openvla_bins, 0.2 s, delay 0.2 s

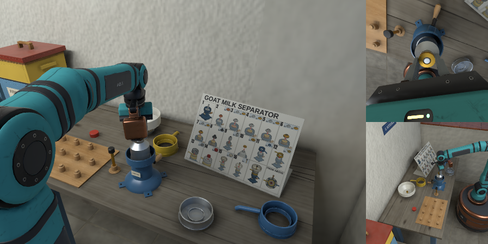R -160 48 951, 0 87 50, 99 -6 10, 39. Camera 724, 0 -87 -50

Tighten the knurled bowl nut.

128 128 128 128 128 128 125
